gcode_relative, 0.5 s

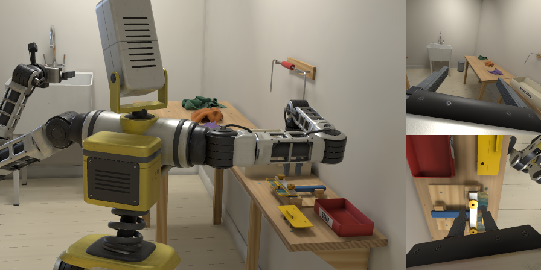R 457 -370 934, 0 0 -100, -64 77 0, 34. L 372 442 1212, 99 10 -7, 10 -99 -6, 110. Base. Camera -1228 -519 1495, 93 25 -26, 27 -96 4

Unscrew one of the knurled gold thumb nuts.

T1 G91 G1 X-0.1 Y0.1 Z-23.8 A-0.3 B0.3 C0.9 S34.0
